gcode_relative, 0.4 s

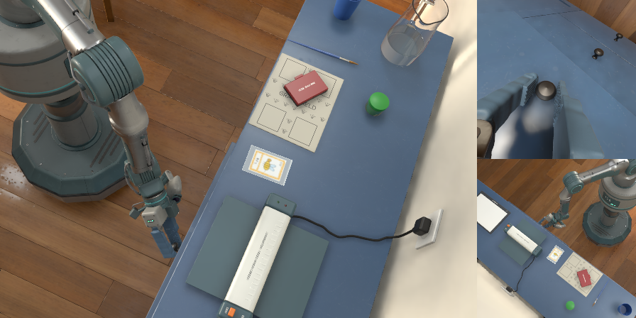R 610 -339 664, 61 -46 -65, 0 82 -58, 33. Camera 733 -576 1996, -5 38 -92, 91 40 12

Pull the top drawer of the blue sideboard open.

G91 G1 X-81.0 Y-2.0 Z0.5 A0.0 B0.0 C0.0 S18.0
